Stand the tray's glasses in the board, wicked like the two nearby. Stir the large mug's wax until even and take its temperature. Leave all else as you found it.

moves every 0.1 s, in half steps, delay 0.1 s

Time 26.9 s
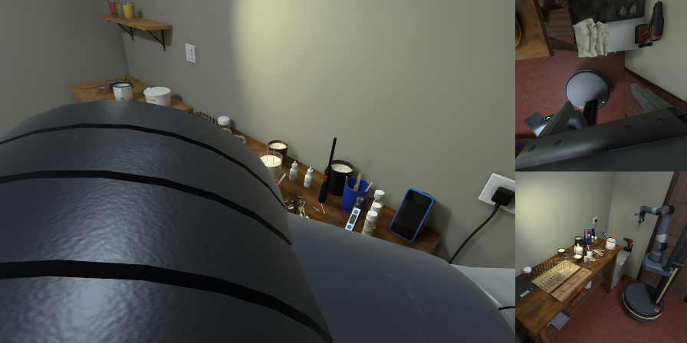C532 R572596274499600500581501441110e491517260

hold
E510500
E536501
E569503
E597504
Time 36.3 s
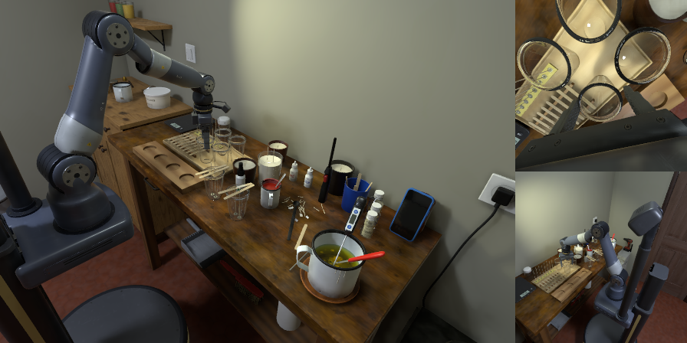C532 R453632506500600500526500403082e407527451

hold
R501498497500500500481
hold
hold
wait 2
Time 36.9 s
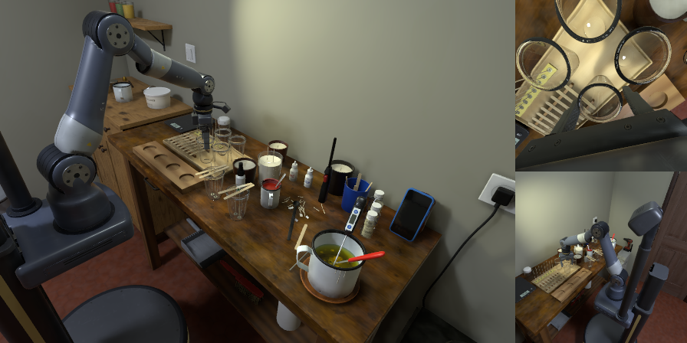C532 R453632506500600500526500403074e407527451

hold
hold
hold
R493474500500498500504
R479452502500496500500
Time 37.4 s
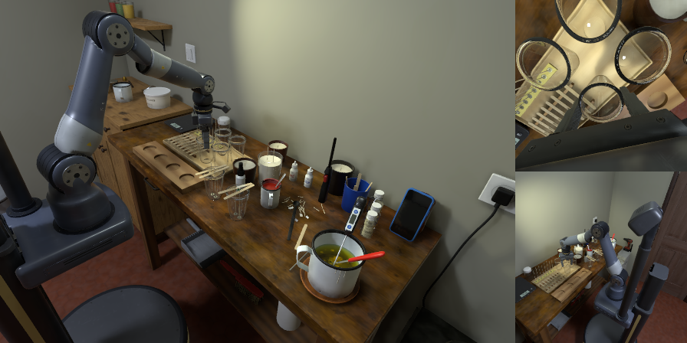C532 R453632506500600500526500403070e407527451

R447456511500488500500
R416474518500480500500
R399488522500476500500
R399496522500476500500
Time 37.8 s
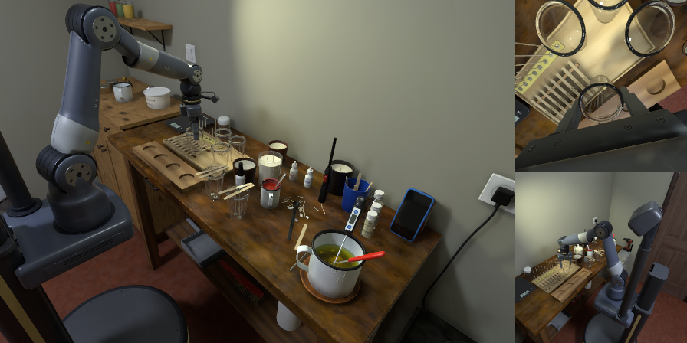C532 R440624509500600500536500407070e400524448

R400500523500474500500
R402500522501474502500
R401500521501476502500
R401498521501476502500
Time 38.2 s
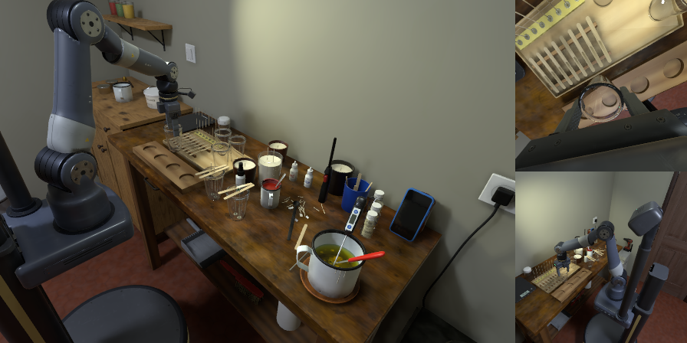C532 R418625514500600500553500415070e391522448

R402498522500476500500
R404500521500478500500
R420500517501482502500
R445498511501486502500
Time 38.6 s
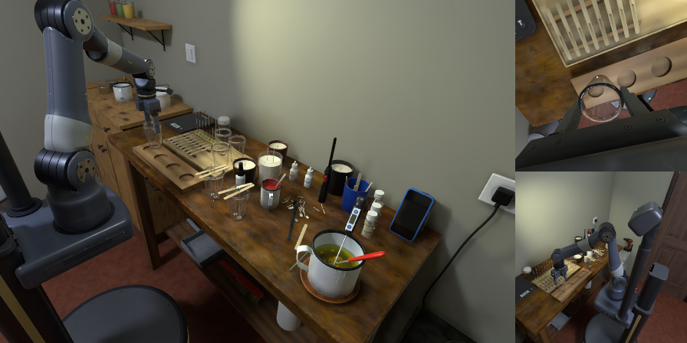C532 R397625519500600500567499426070e383521448

R472498504
hold
hold
hold
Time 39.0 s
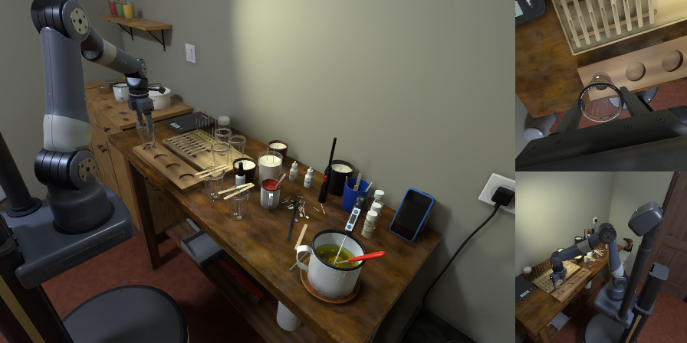C532 R391625520500600500570500429070e381521449

hold
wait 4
R502510499
R502522499
R502522499
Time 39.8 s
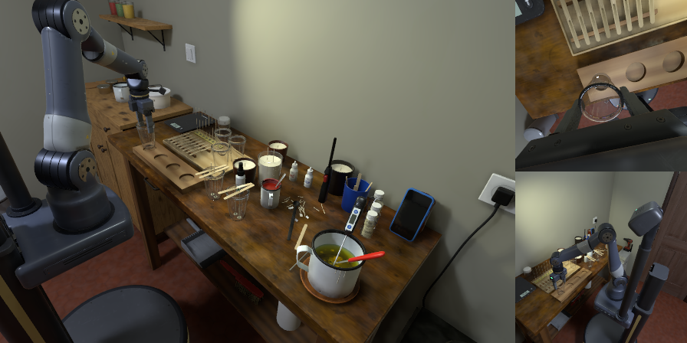C532 R391626520500600500570500429070e381521449

R502514499500498500500
R501508497
R501504497500500500512
R501502497
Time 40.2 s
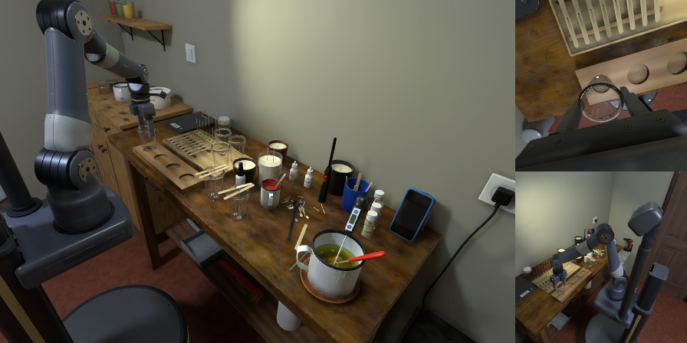C532 R392630520500600500571500429071e382522452

hold
hold
hold
hold
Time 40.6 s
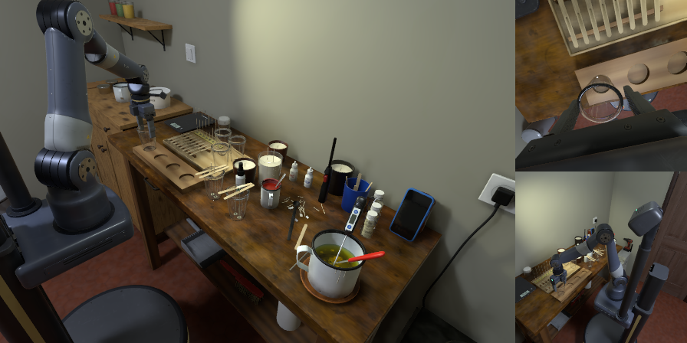C532 R392630520500600500570500429082e382522452

R502472496
R508446494
R539448483
R570466472
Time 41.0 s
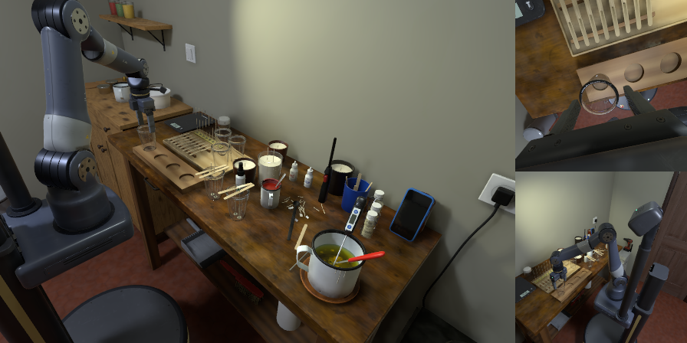C532 R393623520500600500570500429082e382521449

R592484465
R596496464
R598500463
R600500462
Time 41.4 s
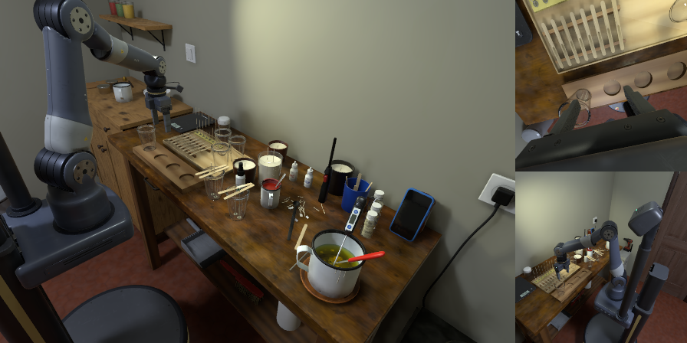C532 R410620514499600500570500429082e386520444

R598500463
R598500463
R598500463
R596500464
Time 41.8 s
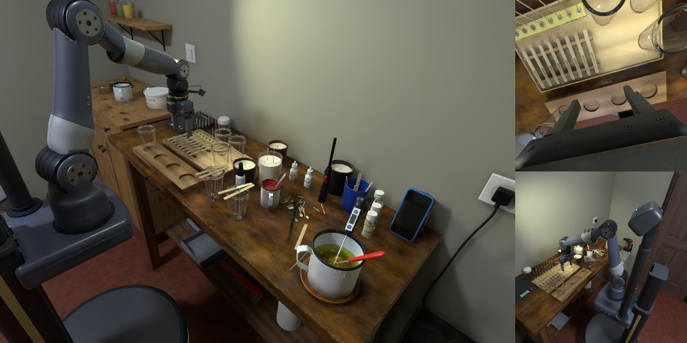C532 R434621505499600500570501429082e393520443

R599500465
R600500462
R596500464
R592500465
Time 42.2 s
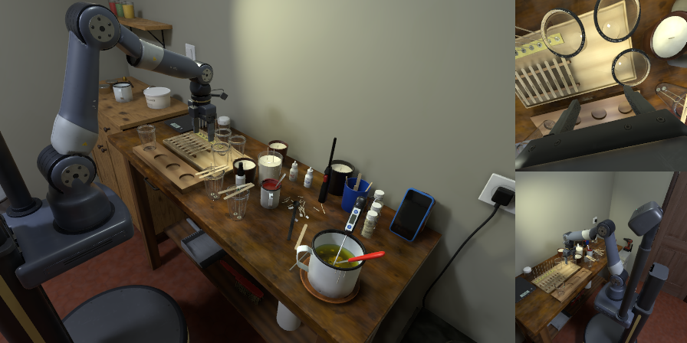C532 R456621498499600500570501429082e402523444

R573500473
R555500478
R528500488
hold
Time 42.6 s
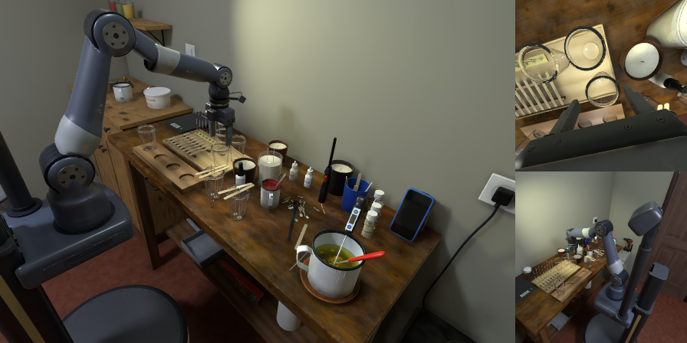C532 R469621493499600500570501429082e410526444

hold
hold
R499498498
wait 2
R497498499
hold
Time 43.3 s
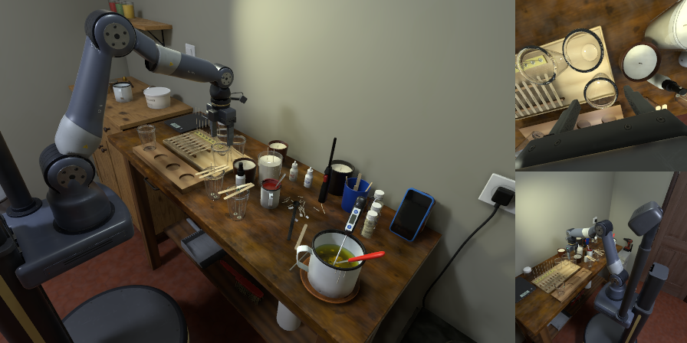C532 R471621493499600500570500429082e411526444

hold
hold
R496520498
R492540496
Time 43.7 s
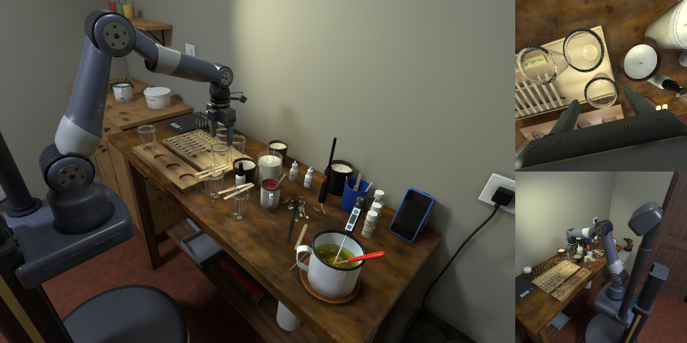C532 R470621493499600500570500429082e411526444

R493544497
R496536498
R499526498
R501516497
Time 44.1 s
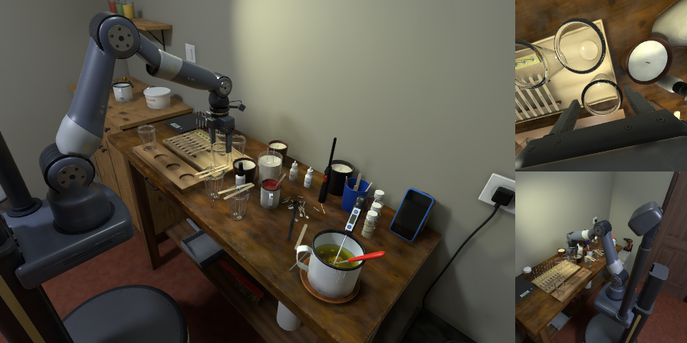C532 R469629493499600500570500429082e413528446

R499508498
hold
R499500498
R501500497500500500481
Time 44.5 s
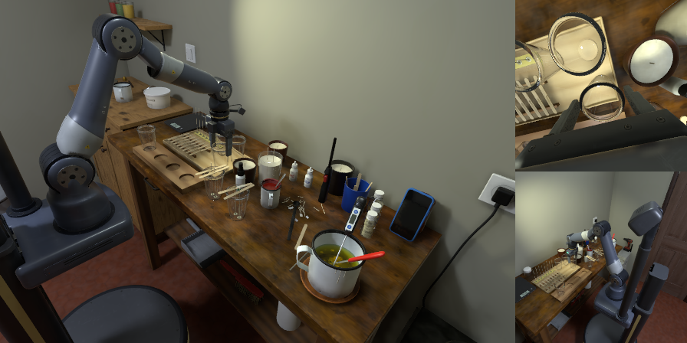C532 R469632493499600500570500429082e414528447

hold
hold
hold
hold
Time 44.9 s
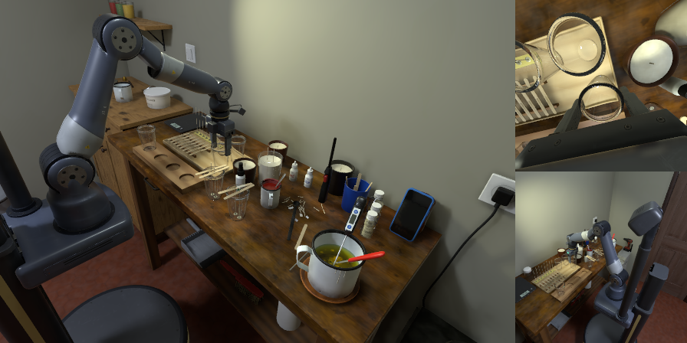C532 R469632492499600500570500429070e414529447

hold
R493474500500500500504
R481452503
R448454508
R418472514
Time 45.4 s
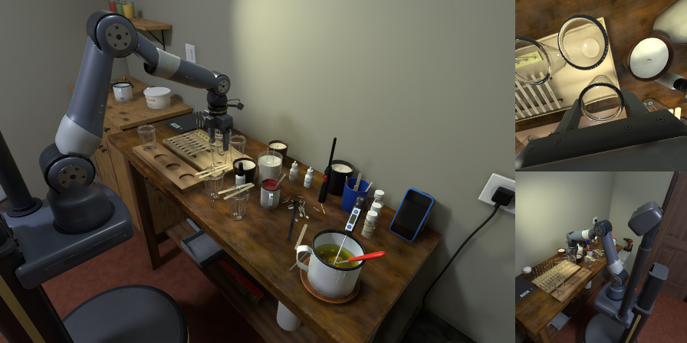C532 R466626493499600500570500429071e411527445

R405488516
R400496516
R399500517
R399500517
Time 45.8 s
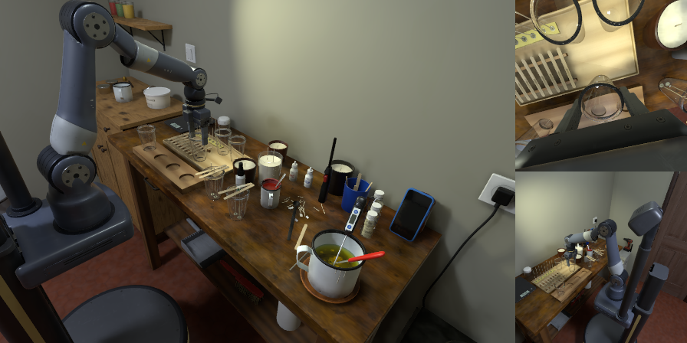C532 R445624497500600500570500429071e400522442

R400500516
R400500516
R403500517
R407500516
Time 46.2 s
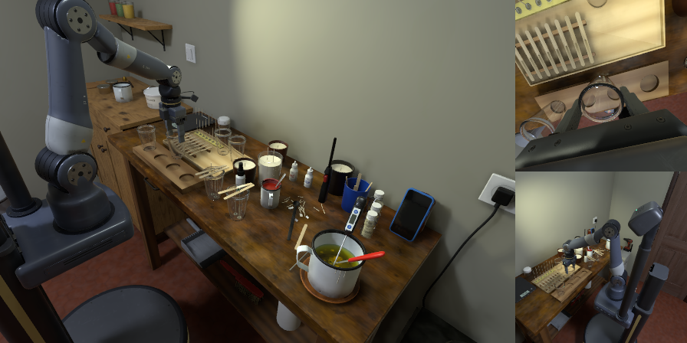C532 R426624500500600499570500429071e390519440

R422498513
R443498509
R472498504
R493498500
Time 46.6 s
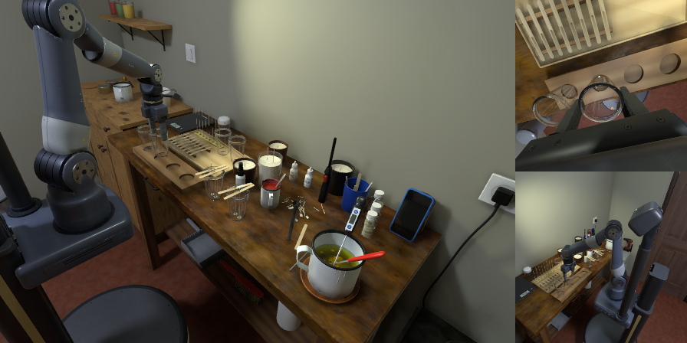C532 R409625503500600499570500429071e385518438

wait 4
R502498499
hold
hold
hold
R501512497
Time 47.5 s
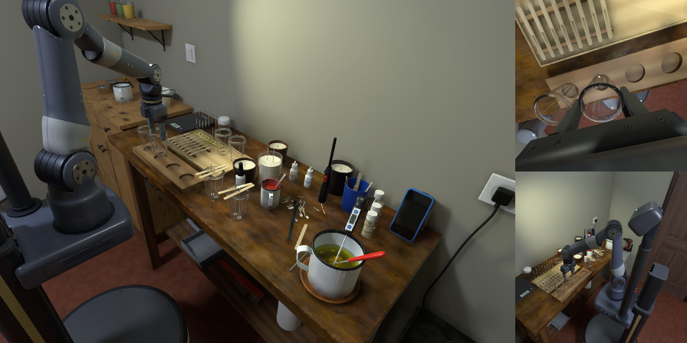C532 R409625504500600499570500429071e384518438

R499524498
R499524498
R501516497
R501508497
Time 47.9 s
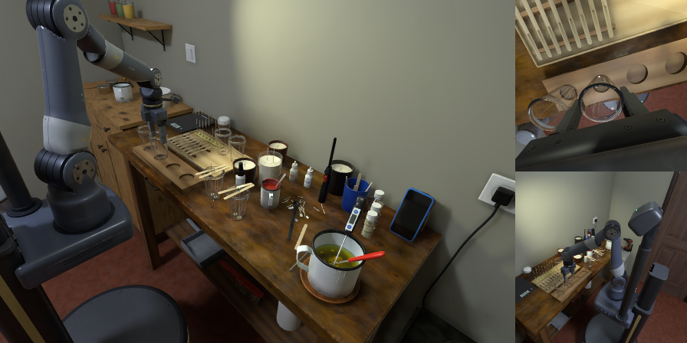C532 R408629504500600499570500429071e385518440

R501504497500500500512
hold
hold
hold
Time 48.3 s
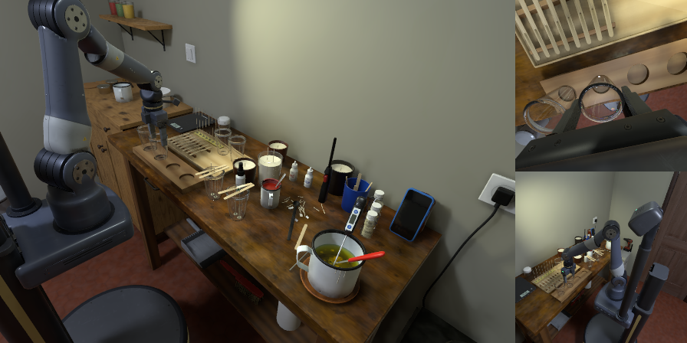C532 R408630503500600499570500429080e386519441

hold
R500500500
hold
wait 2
R502470496
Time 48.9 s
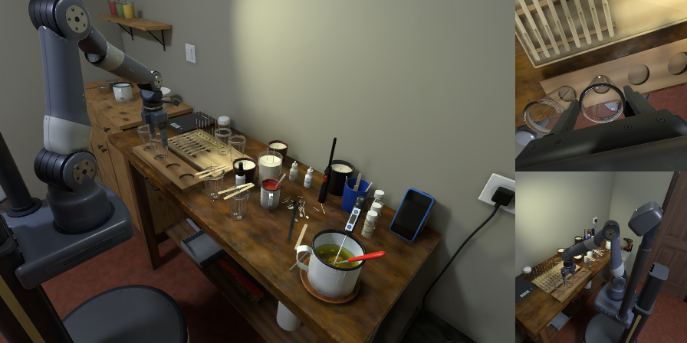C532 R408630504500600499570500429083e386519441

R510444501500498500500
R542448513500488500500
R577470525500478500500
R596488532500472500500
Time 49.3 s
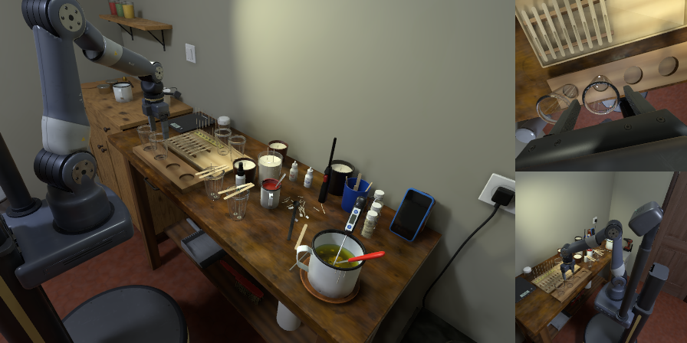C532 R410623504500600500572500430083e385518439

R600498534500470500500
R600500534500470500500
R602500533502470499500
R603500535501470497500
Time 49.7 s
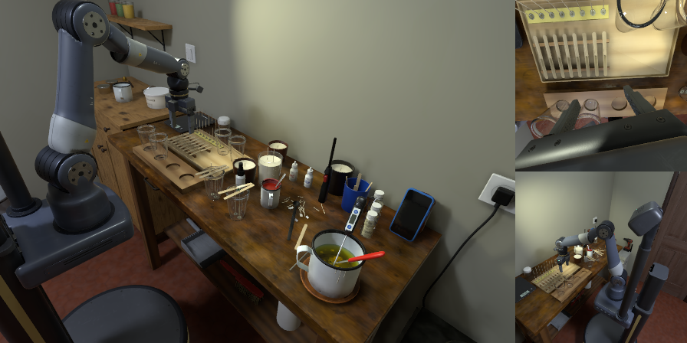C532 R433621513499600499586501449083e395523448

R603500535499472498500
R600500534500472500500
R596500532502472499500
R580500526502476499500
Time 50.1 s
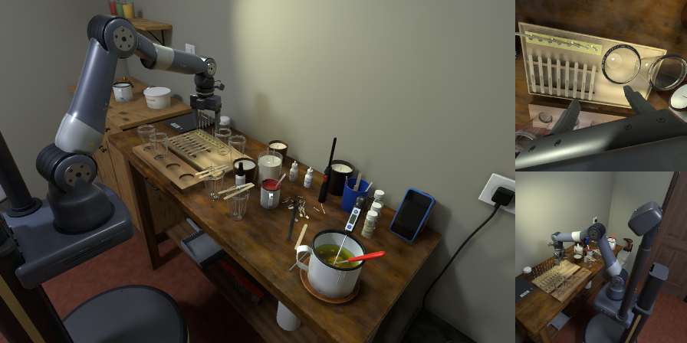C532 R455621521499600499595501469083e408531458

R557500517502484499500
R529498507501492497500
R508498502
hold
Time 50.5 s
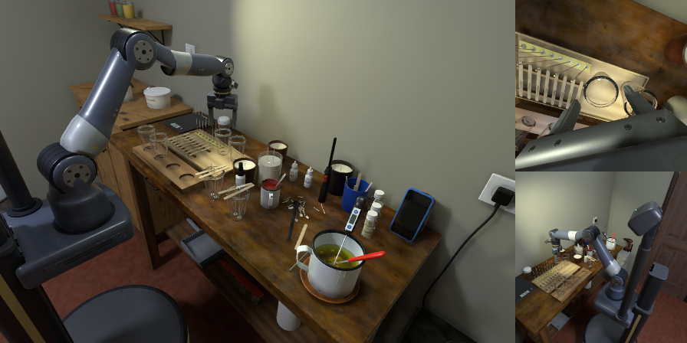C532 R469621525499600499598501482083e416538463

R499498498500500500500
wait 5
R498498497
hold
hold
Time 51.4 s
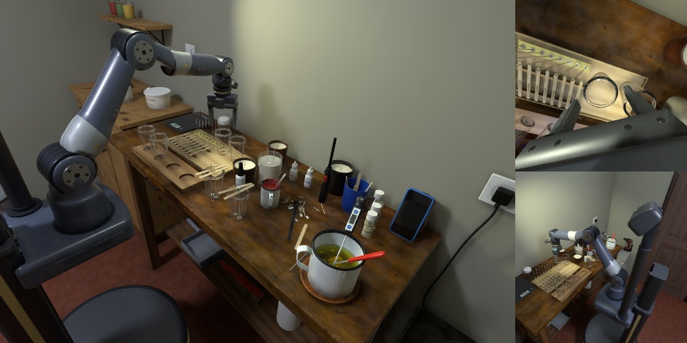C532 R468621525500600499598500482083e416538463

hold
R498518497
R497538495
R497544495
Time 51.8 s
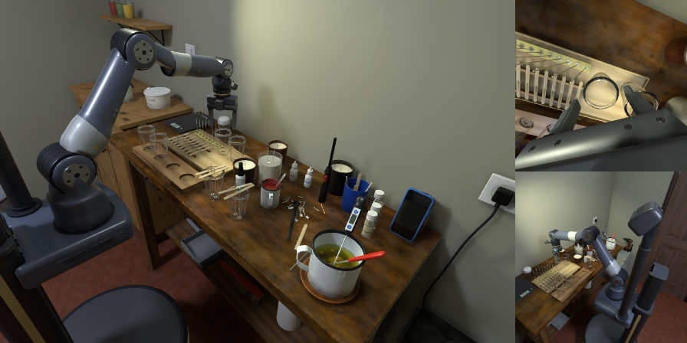C532 R468624525500600499598500482083e416539463

R498536497
R499524498
R501512497
R501506497
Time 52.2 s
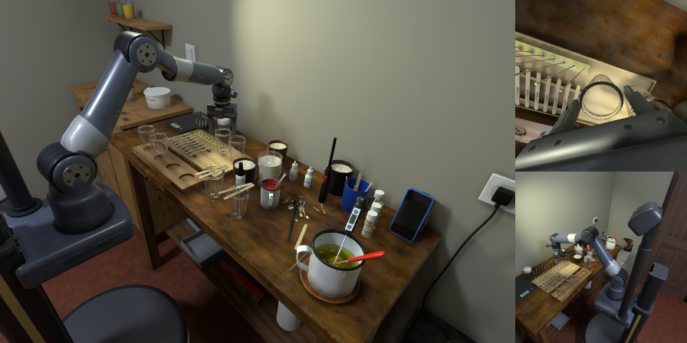C532 R468631525500600499598500482083e417540465

R499504498
R499502498
hold
R499498496500500500481
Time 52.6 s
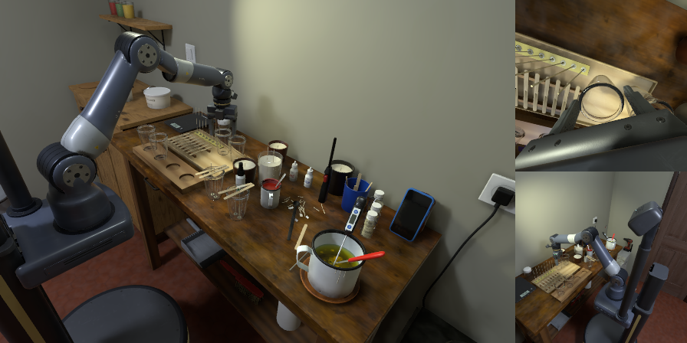C532 R468632525500600499598500482083e418541465

hold
R499498498
hold
R499498498
hold
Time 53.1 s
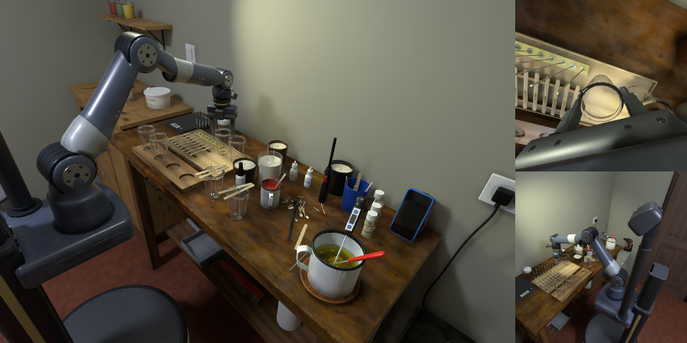C532 R468632525500600499598500482069e418541465

hold
R492470491500502500500
R481446482500508500500
R453452459502518499500
R429476437503528501500
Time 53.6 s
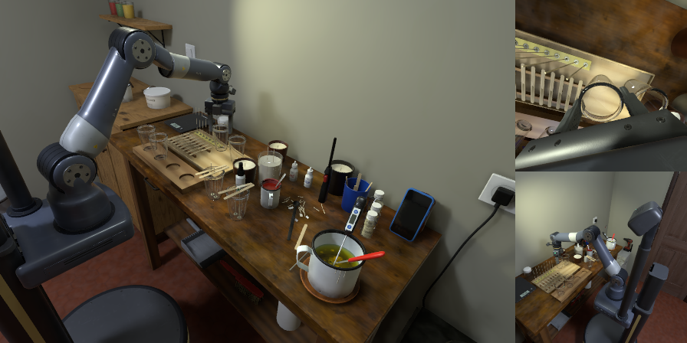C532 R465625522500600499597500478069e415538462

R417492426501534502500
R414498422498534501500
R416500424498534501500
R414500422500534500500
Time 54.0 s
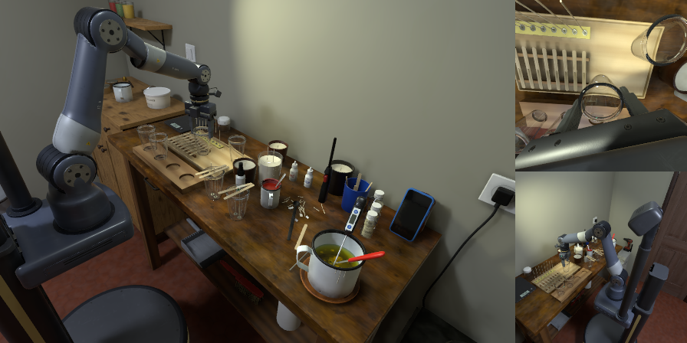C532 R450624509500600500591500458069e403526450

R416500424500534500500
R418500427498532501500
R433498439499528503500
R451498456501520502500
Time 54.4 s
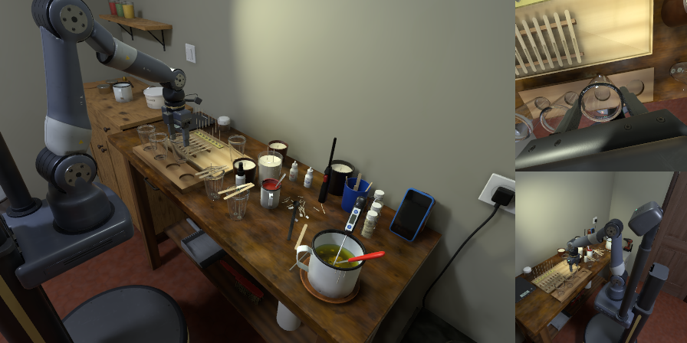C532 R430625491500600499575500434069e390518436

R474498476500510500500
hold
hold
R502500499
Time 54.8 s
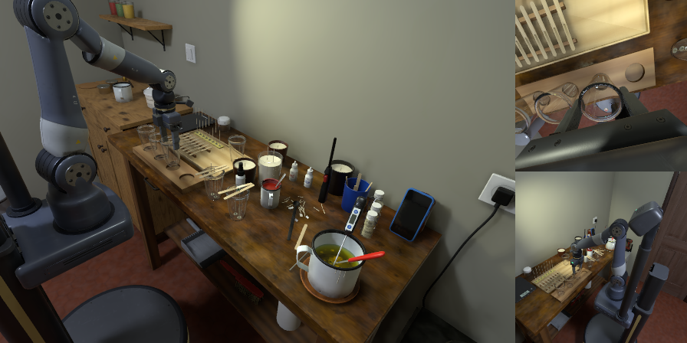C532 R425624487500600500571500429069e386516430

hold
hold
hold
hold
hold
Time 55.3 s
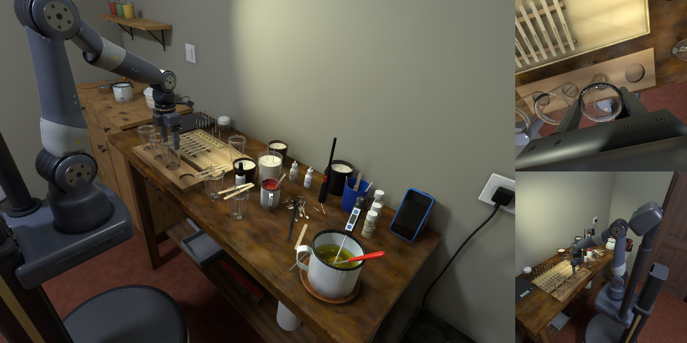C532 R425625486500600500571500429069e386516430

hold
hold
R502498499
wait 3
R499512498
R498526497
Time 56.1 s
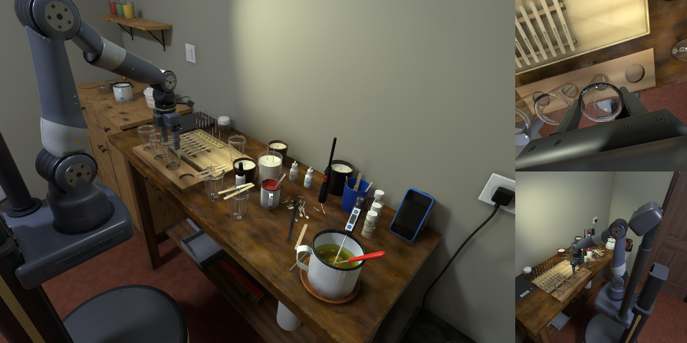C532 R425625487500600500571500429069e386516430

R498526497
R501516497
R501508497
R501506497500502500513
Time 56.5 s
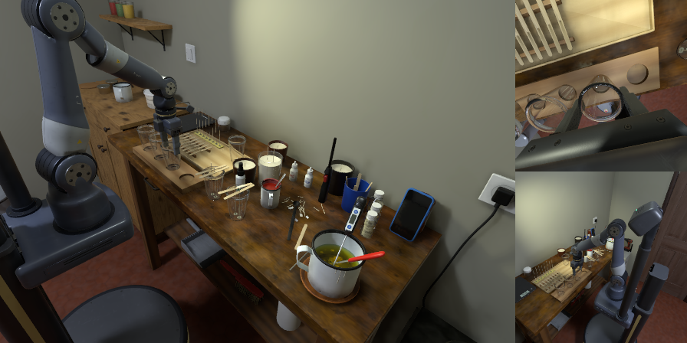C532 R425630486500600500571500429070e388517433

hold
hold
R500500500
hold
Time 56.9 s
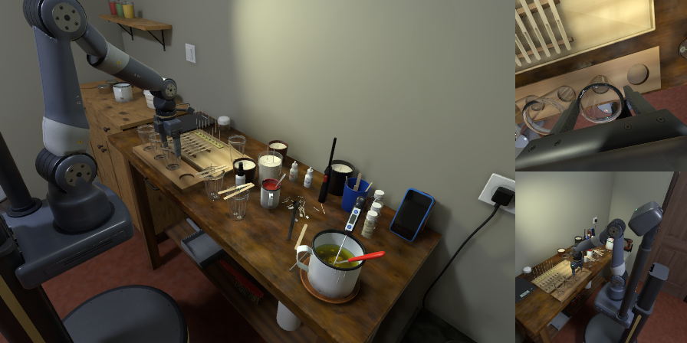C532 R425631486500600499570500429083e388517433

hold
hold
R502470499
R510444501
R541448514
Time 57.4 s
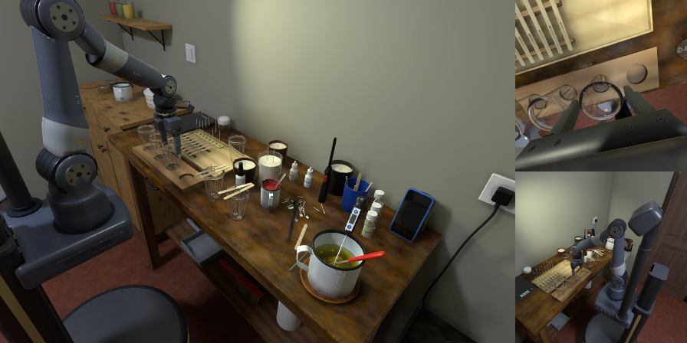C532 R425626486500600500570500429083e387517432

R575470527
R595488535
R602496538
R602500538
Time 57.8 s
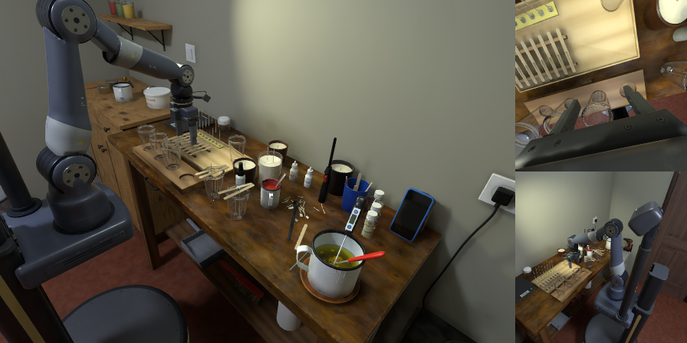C532 R441621493499600500570500429083e392518436

R602500538
R601500536
R600500534
R598500535
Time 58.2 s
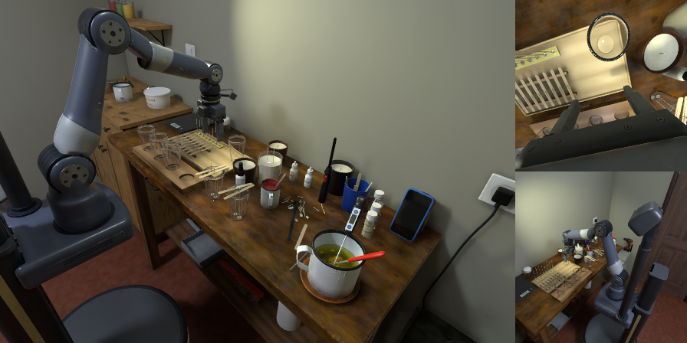C532 R464621501499600499570500429083e407525446

R594500536
R577500528
R557498520
R531498510
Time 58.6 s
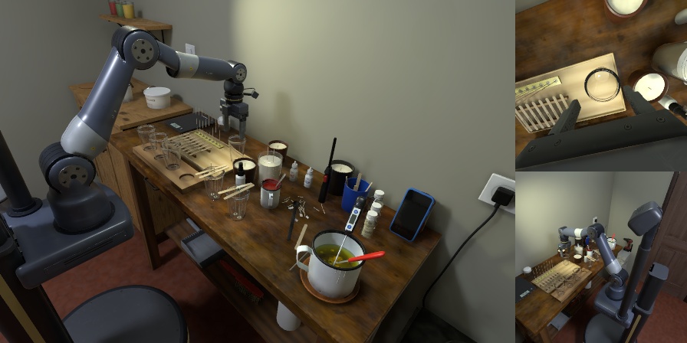C532 R482621508499600499570500429083e420536454

hold
hold
hold
R499498498
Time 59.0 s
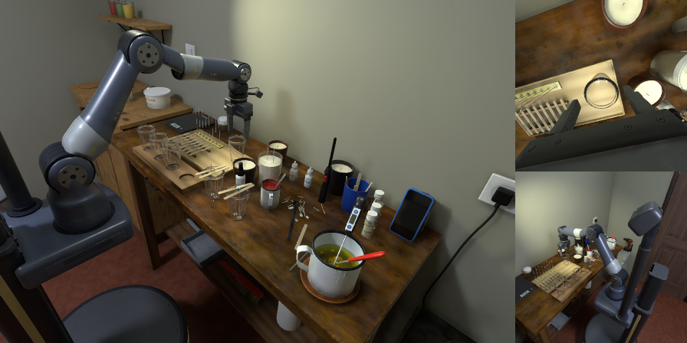C532 R485621509500600500570500429083e423539456

hold
hold
R498496497
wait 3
R495520496
R494540494
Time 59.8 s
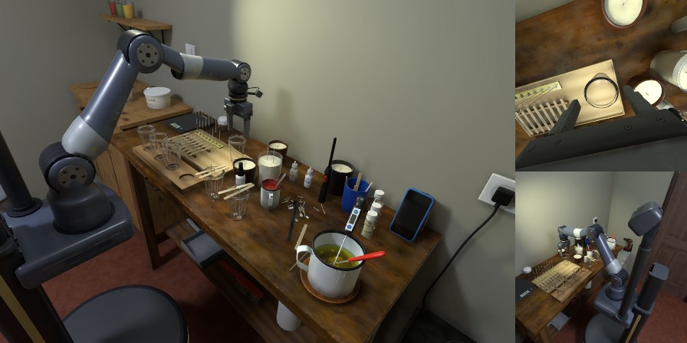C532 R485621509500600500570500429083e423538456

R495544496
R498534497
R498524497
R499514498
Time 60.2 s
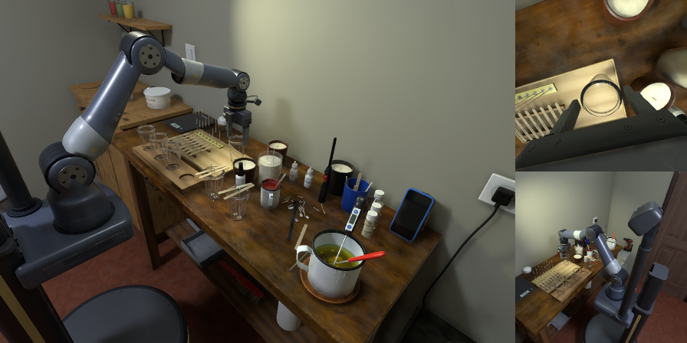C532 R484629509500600500570500429083e424540457

R499508498
hold
hold
R499498498500500500481
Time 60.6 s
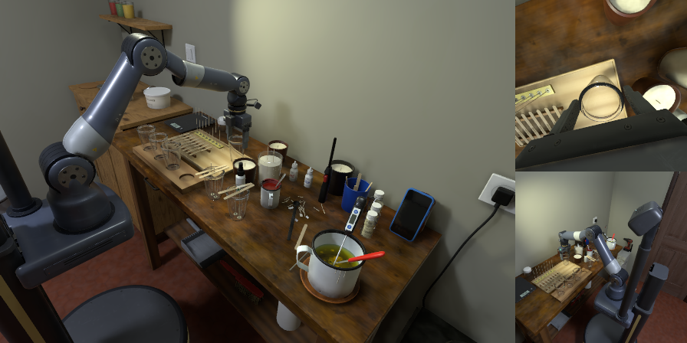C532 R484632509500600500570500429083e425540457

hold
hold
hold
hold
